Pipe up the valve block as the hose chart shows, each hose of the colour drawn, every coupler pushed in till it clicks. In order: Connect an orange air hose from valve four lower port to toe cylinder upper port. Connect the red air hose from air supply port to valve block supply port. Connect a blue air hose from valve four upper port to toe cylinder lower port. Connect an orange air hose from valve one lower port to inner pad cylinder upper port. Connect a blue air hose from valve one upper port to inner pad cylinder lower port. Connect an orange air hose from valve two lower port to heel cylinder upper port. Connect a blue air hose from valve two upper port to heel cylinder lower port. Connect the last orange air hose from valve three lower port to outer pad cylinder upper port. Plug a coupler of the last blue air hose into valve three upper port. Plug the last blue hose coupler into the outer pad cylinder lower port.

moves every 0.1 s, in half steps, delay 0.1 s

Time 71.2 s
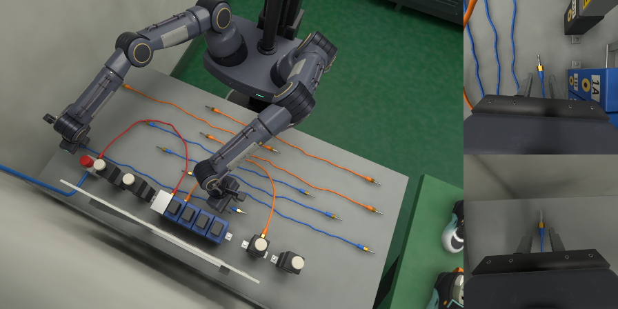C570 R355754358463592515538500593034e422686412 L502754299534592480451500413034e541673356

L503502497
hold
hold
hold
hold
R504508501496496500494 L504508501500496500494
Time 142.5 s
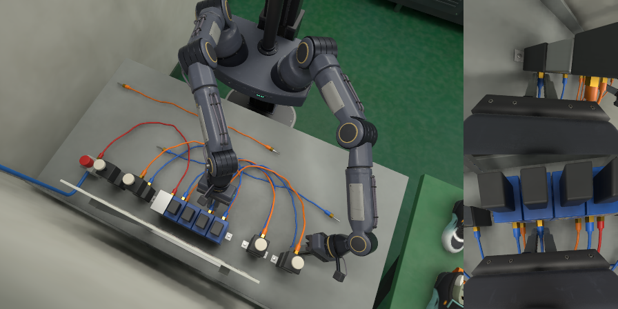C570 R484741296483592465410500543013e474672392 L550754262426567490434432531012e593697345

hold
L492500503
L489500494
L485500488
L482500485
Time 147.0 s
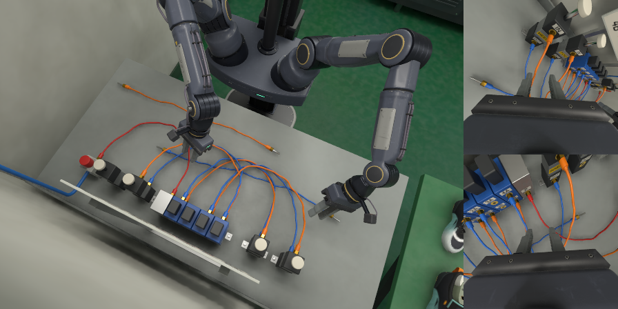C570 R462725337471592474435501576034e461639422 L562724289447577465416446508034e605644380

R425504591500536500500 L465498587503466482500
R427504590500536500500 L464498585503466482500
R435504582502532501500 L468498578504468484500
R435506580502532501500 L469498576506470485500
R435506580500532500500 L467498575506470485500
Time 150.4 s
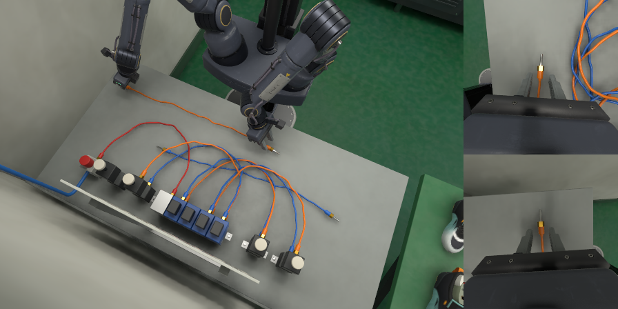C570 R390755424464592516541500591034e441636448 L534755358533592479446500416034e555635386

hold
R504510501500500500495 L504512500499500502494
R506524502500502500500 L508526497499498502500
R506528502 L508530497
R504524501e487514482 L503524497
R502520501 L504520501
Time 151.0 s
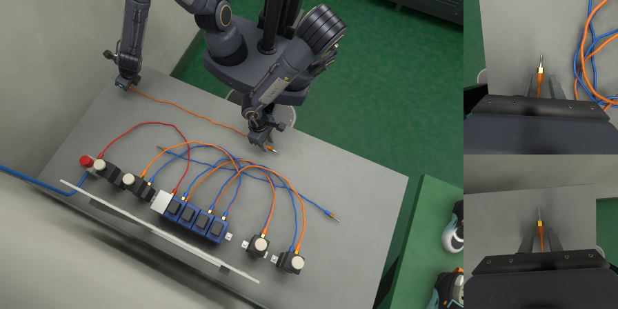C570 R391759424464592516541500591029e440637444 L535759358533592479447499415029e552637384

R502518501 L502518501500500500500
R502510501 L502512501
hold
hold
R502502501500500500471 L502502501500500500472
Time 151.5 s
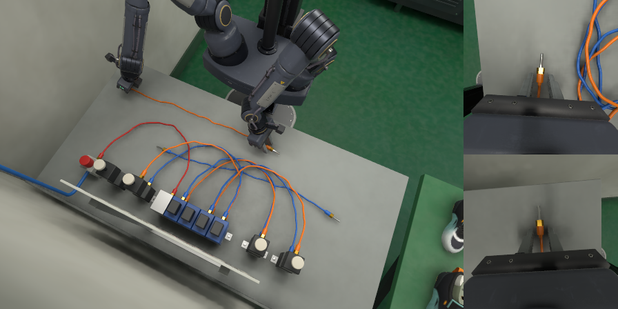C570 R391762424464592516541500591029e438639442 L535762358533592479447500415028e549638382

hold
hold
hold
hold
hold
L502504501
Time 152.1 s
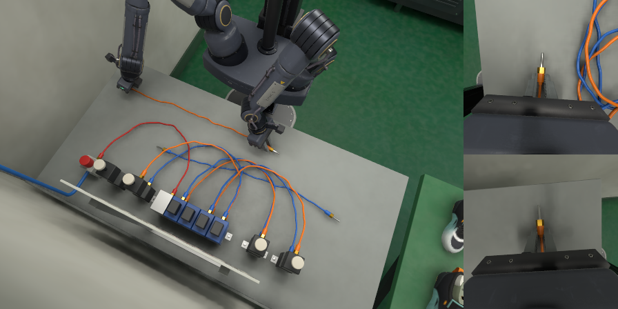C570 R391762424464592516542500591013e438639441 L535762358533592479447500415013e549638382

hold
hold
R506472500 L499472504
R510440497500498500500 L494440504501502503500
R511410489500490500500 L487412499499510502500
R510402480500480500500 L484404492500520500500
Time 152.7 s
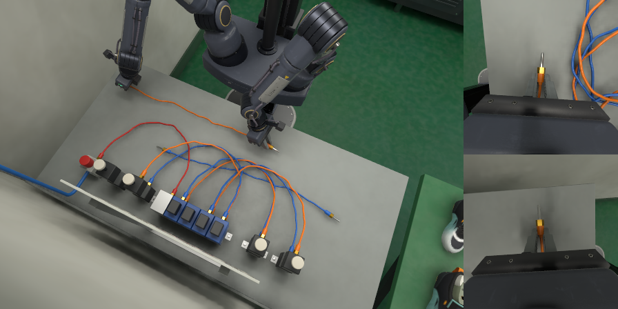C570 R392755423464592516540500591013e440636446 L534754358532592479446500416013e554636385

R505402470500470500500 L479402481500528500500
R503408465500464500500 L479408475500534500500
R503412463500460500500 L478412473499536497500
R504418461500460500500 L476418474499536497500
R506422455500460500500 L472424472500538500500
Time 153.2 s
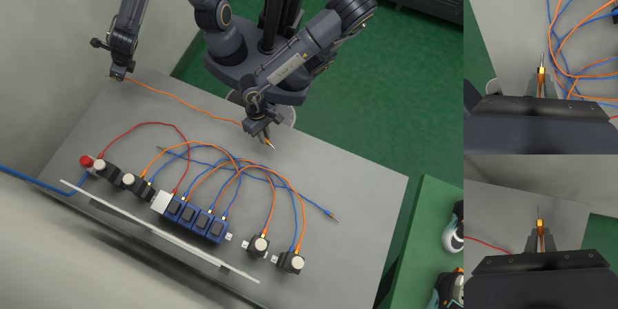C570 R393730415461592504511500599013e448629464 L528730352526592471425500434013e569629394

R509432452500462500500 L468434471500538500500
R513444447500460500500 L465444469498536499500
R516454442500460500500 L459452467498536499500
R520466437500460500500 L453466467499538502500
R524472430500458500500 L449474466499538502500
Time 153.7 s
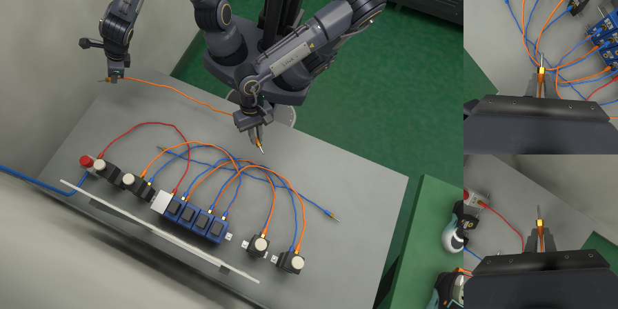C570 R396714399463592489472500596013e451628469 L517715343514592463406500465013e573628396

R527482429500460500500 L447482465500538500500e486510475
R527486429500460500500 L445486464498538499500e482512470
R526488426498460499500 L443488464497538501500
R526486424497460501500 L441488463499538502500
R529490423497460501500 L443496464500536500500
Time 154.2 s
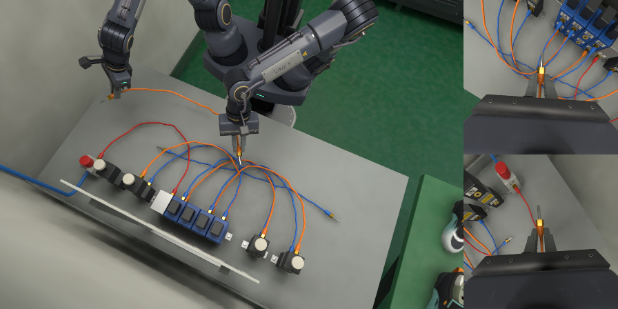C570 R403711380469592476440500580013e449629462 L502711334500592460400500499013e569631389

R527496423500460500500 L442510461500536500500
R526506420500460500500 L441536458499538502500
R522516420500462500500 L442562457499536502500
R518524430500468500500 L449584459497530501500
R514530439498474499500 L454596463497524501500
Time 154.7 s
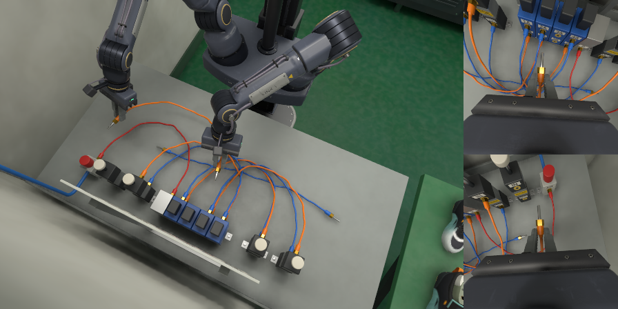C570 R408713361478592468418500557013e445632452 L488720323489592462404500528013e561636380

R512534447498478499500 L461598466499520502500
R508538452500482500500 L467600468500518500500
R504544456499488502500 L475590469500512500500
R498550467497492501500 L480578473499506502500
R494552476 L487564478
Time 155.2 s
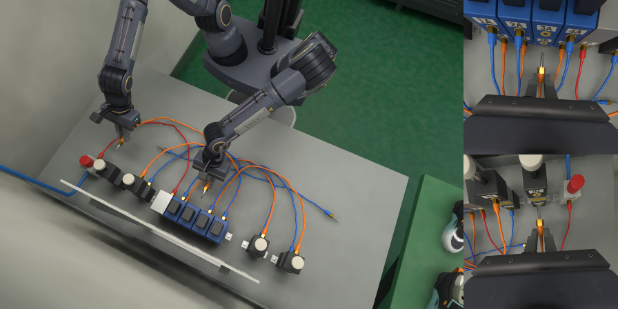C570 R410725347483592465410500543013e439640438 L478747314483592464409500542013e548652366

R492546482 L492550482
R495528490 L497528490
hold
hold
hold
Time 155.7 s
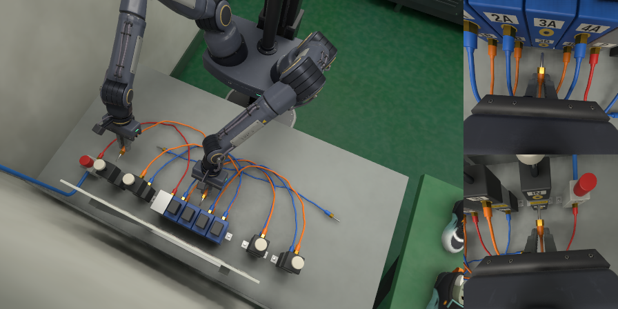C570 R408732344483592464409500542013e438643434 L477754311483592464409500542013e545657364

hold
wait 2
R502498501 L500498500
R500500494497500501500 L498500495
R497502486494500504500 L494502487
R494502483492500503500 L492502482e497524484
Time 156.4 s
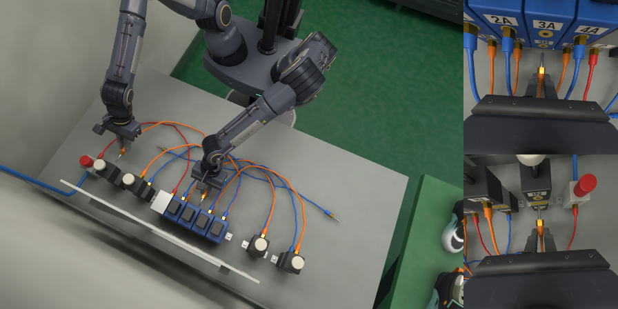C570 R408732343483591463409500542013e438643433 L477754310483592464409500542013e545657364

R493500480495500502500 L493500480
R493496480 L493496480500500500500
R493492480 L490494481
R490494475 L488496474
R487498467 L484496468
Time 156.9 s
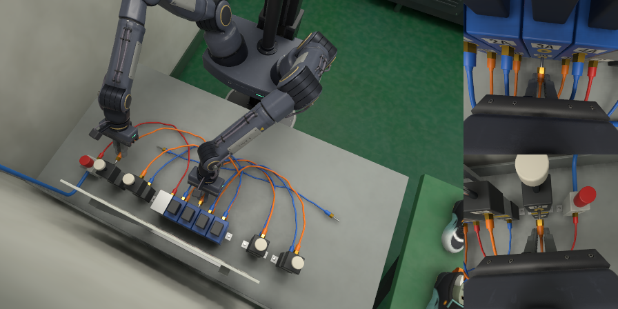C570 R406732338482590461410500543013e437646430 L474754305484592465409500542013e544662361

R482496457 L481498459
R482498457 L480498456
R483500461 L481498459
R490502477495500502500
hold
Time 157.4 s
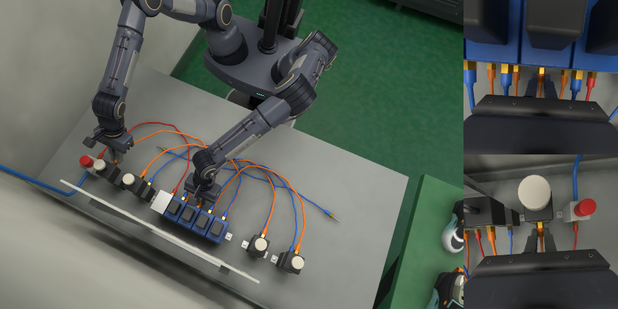C570 R403731333482591462410500543013e436651424 L472754301485593467409500542013e541668358

R495502485 L489498479
R500502494 L494498487
R503502503 L499498497
R504502506 L500498500
hold
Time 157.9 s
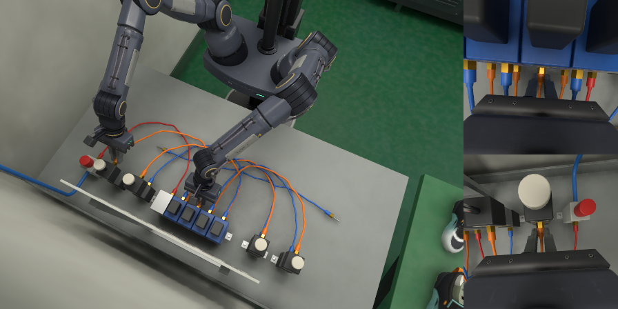C570 R403731333481590460410500543013e436649426 L472754301484592466409500542013e542666359

hold
R503502503500500500513 L499496497497500501513
hold
hold
hold
R503500503
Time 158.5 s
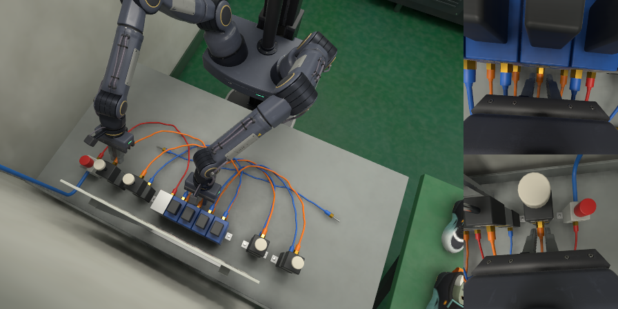C570 R403732333481590460410500543024e436649426 L472754300484592465409500542026e542666359

hold
hold
hold
hold
R505470508 L505470508
R512444519500502500503 L513440516500498500508
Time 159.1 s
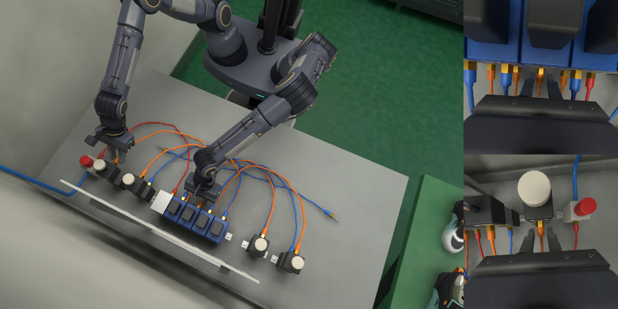C570 R403731333481590460410500543026e437648427 L472754300483592464409500542026e542664360

R531444548500512500500e520458542 L532418527497494501500
R546464571502524501500 L555414536500488500500
R553482574503534499500 L571416540500484500500
R549490561501538498500 L580420537500480500500
R537498538501540498500 L593436526500474500500
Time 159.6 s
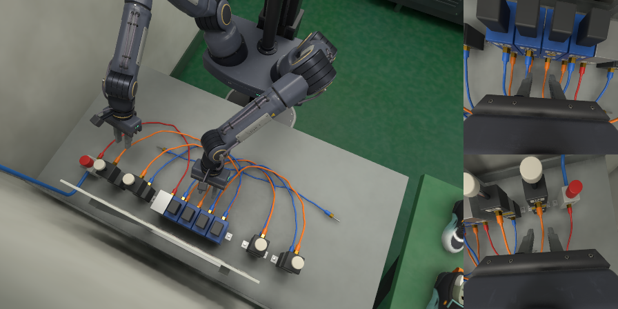C570 R413721347475590465419500559029e446636438 L484733308486591462406500534034e555646370

R530500518503540499500 L603448515503468499500e564454535
R525500507503540499500 L613468500503464499500e560468527
R523500507503540499500 L618482489503462499500
R523500507500540500500 L620494483500460500500
R523500507500538500500 L616496482500460500500
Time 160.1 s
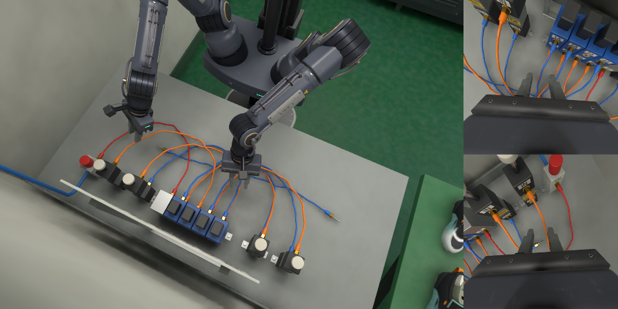C570 R419722351466591476442500581029e453634435 L508724310497592461400500508034e568638377

R525500507501540498500 L621498479500460500500
R523500507501538498500 L617498480501460498500
R523500507501538498500 L615498479501460498500
R522500508500538500500 L615496479500460500500
R522500508500538500500 L617496480500460500500
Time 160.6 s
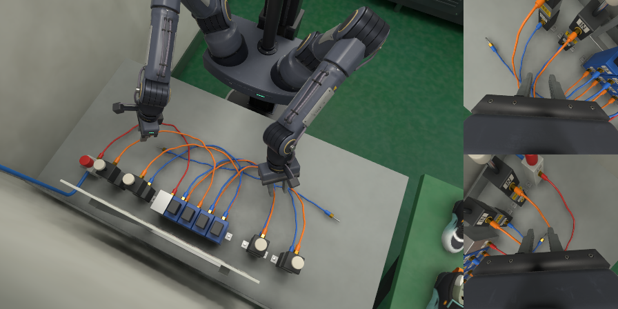C570 R426722353460591491477500597029e461635428 L542723304512592462405500469034e579635382

R523500507501540498500 L618496481500460500500
R523500507501540498500 L617498480500460500500
R522504508501538498500 L614500481500462500500
R521518508500538500500 L612512480500460500500
R521538508501536498500 L600530484500464500500e512520473
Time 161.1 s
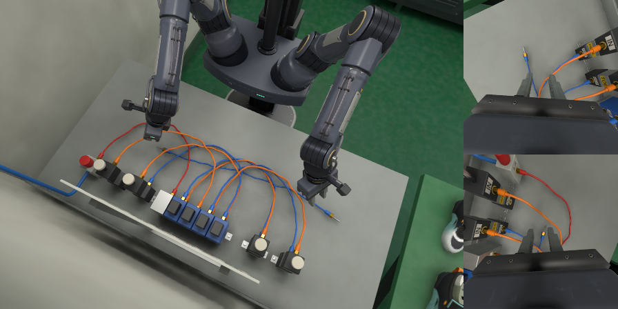C570 R431722354460592504509500600029e466637423 L569723299523592468420499440034e583635383

R513566505499530497500 L573560487501470498500e504526461
R507586505498520499500 L541582494501480498500
R502596505500514500500 L513594499498488499500
R501594503500508500500 L504596501498490499500
R499582504500506500500 L499584504
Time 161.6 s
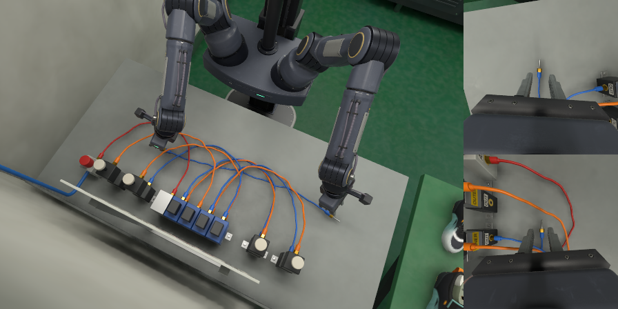C570 R434743355463592514533500594029e468647410 L586742295530592475437500422034e582643371

R499568504498506499500 L499570504500496500500
R499538502e491522484 L499538504
hold
hold
R501498503 L499498502
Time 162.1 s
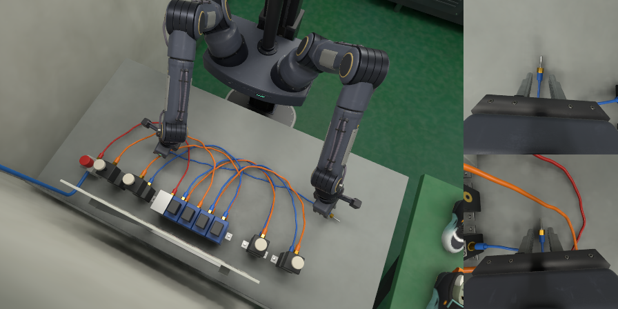C570 R434754355464592514536500593029e468651407 L586755295531592476439500421034e580647367

L499500502
hold
R499498502
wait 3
L499496504
R497498503 L497496503
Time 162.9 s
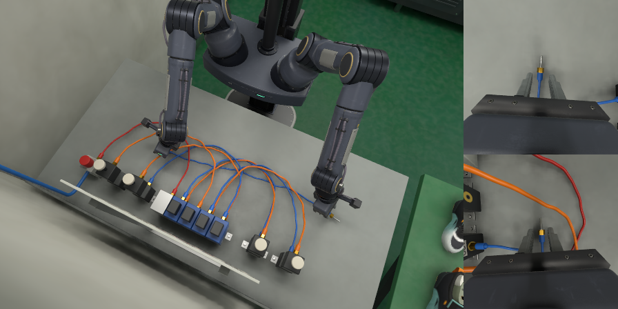C570 R434754355464592514536500593029e468651407 L586755296531592476439500421034e580647367

hold
hold
hold
R488510508500502500495 L499510502500500500494
R480520514500504500500 L499520502
R478526513 L499526502
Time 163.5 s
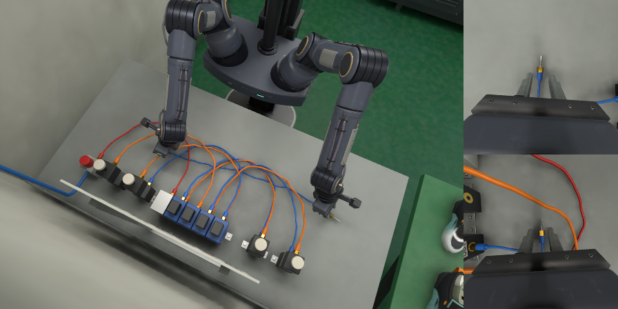C570 R432756355464592514537500593029e466652406 L585756296531592476439500421034e579648366

R486524508500502500500 L499526502
R493524506 L499524502
R499520504500500500514 L499520502
R499512502 L499510502
R499504502
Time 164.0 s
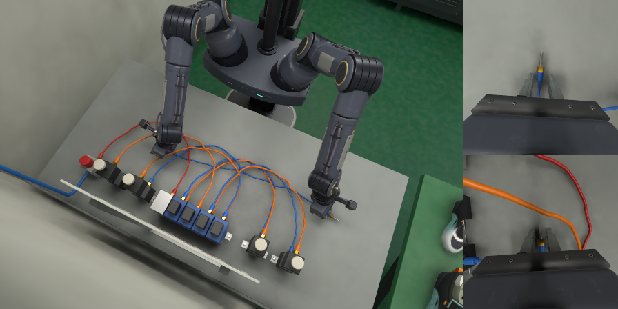C570 R430762357464592515538500593024e466654404 L585762295531592476439500421028e578651363

hold
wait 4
R501500503500502500487
R511500498
R522498493
R530498490
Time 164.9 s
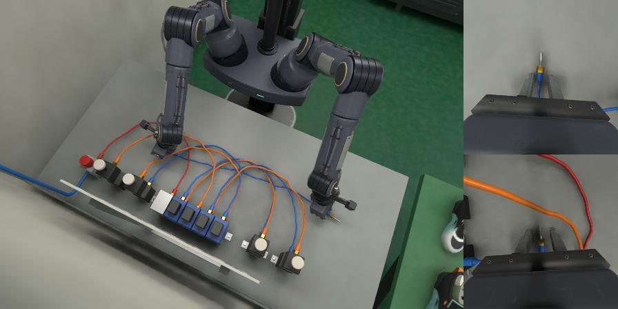C570 R431762356464592515539500592038e466655404 L585762295531592476439500421028e578651363

R528500489
R527502491
R522502493
R517502496501498498475 L499500502500500500472
hold
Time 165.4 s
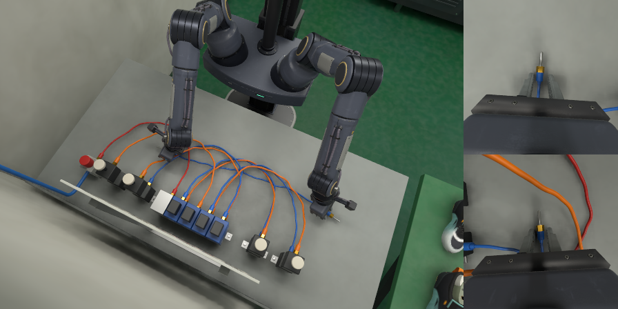C570 R437762354463592515539500592025e470656402 L585762295531592476439500421028e578651363

hold
hold
hold
L499500502
hold
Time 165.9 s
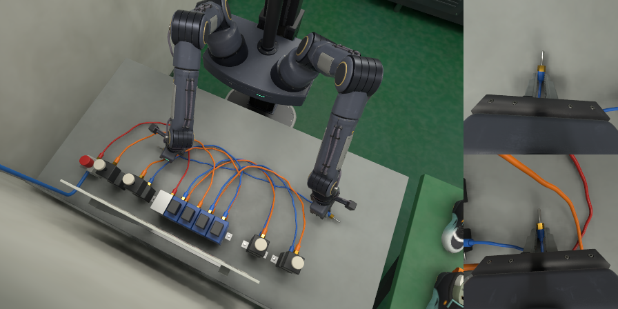C570 R438762353464592515538500593015e470656402 L585762296531592476439500421013e578651363

hold
R504486500 L499472502
R510466497 L496446505
R513438499500496500500 L496428516497504501500
R515424499500490500500 L499428532500508500500
R516432504500478500500 L513430556500516500500
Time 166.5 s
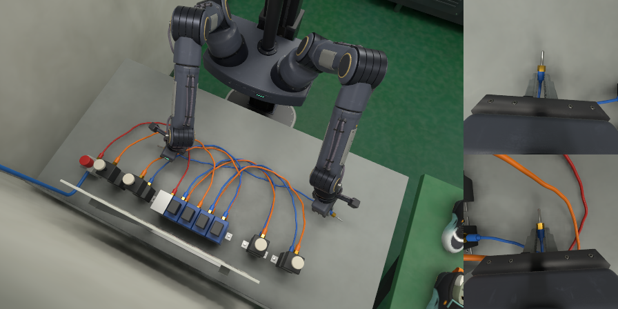C570 R440756352464592515537500593015e471653405 L585754297531592476438500421013e579646368

R514454508500468500500 L527438576500524500500
R514468509500462500500 L528442583500528500500
R512470509498460499500 L523444581500528500500
R508472507498460499500 L510450574501528498500
R506474507498460499500 L495456569501528498500
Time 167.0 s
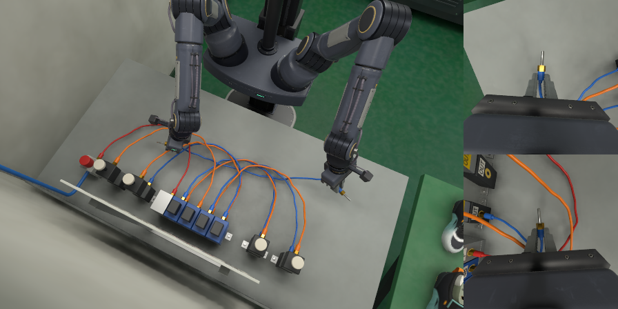C570 R444744353461592504510500600013e472643414 L590738314525592470424499435013e590632390

R505478504497462501500 L476464557501530498500
R501478503496462500500 L464468550502530501500
R499480502494462498500 L458472544502530501500
R499480502494460498500 L453472544500530500500
R497482503494460498500 L446474542500532500500
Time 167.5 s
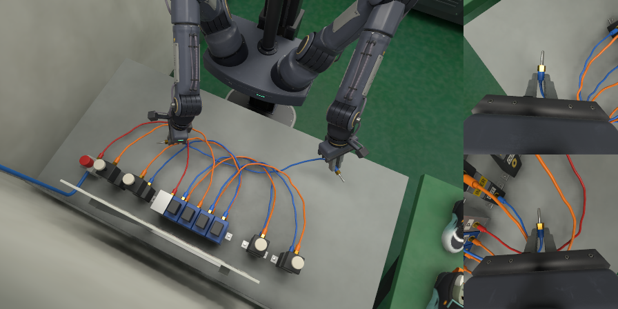C570 R445738354463592487475503597013e468636424 L584729329516592464409500458013e597628408

R492480505494460498500 L440474539500532500500
R479480509491462495500 L424474531500530500500
R467478513490464492500 L409472526500530500500
R455478517488468491500 L397474512500528500500
R445480520486472491500 L390478503502526501500
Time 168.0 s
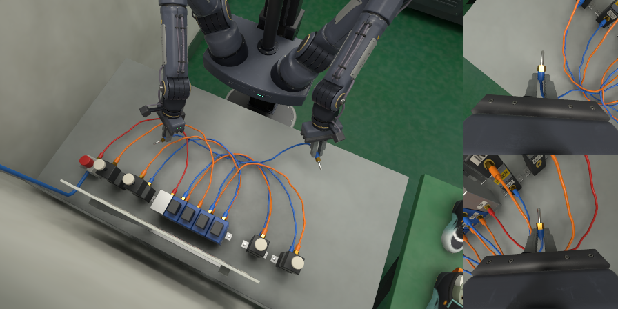C570 R440733355475591468441512580013e456632439 L564721337505592461401500487013e600627415

R440482522487476489500 L384480495502522501500
R440482522488478487500 L387480494500520500500
R438480522488478487500 L385480493499522502500
R438482522488478487500 L386482491499522502500
R439484520488478487500 L386484489499522502500
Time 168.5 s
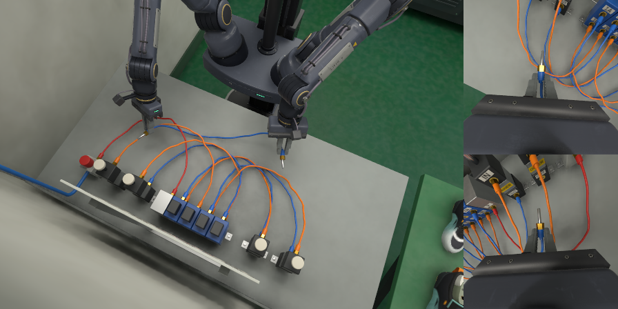C570 R426729360491589456429525566013e444633451 L537717336498592461400500505013e592628404

R440490516489478485500 L389488488500520500500
R444500507487478482500 L391498482500520500500e438516438
R448512497486480480500 L392510474500520500500
R454528487486484480500e425562501 L398524466499520502500
R459540478485486477500e422576492 L402534461497522501500
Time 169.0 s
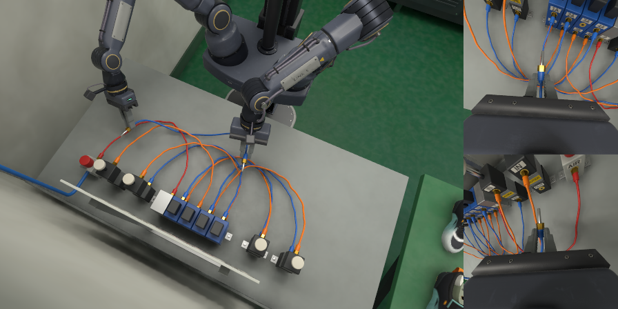C570 R411728362513583446424543548013e429641458 L508716331492592463403501523013e576631388

R465552469484488475500e422590481 L408544455497520501500
R471558463486490475500e429596473 L415550453499518502500
R483562459490492477500 L425556455499516502500
R497562456490494481500 L439558458499514502500
R516554457493498489500 L463554467
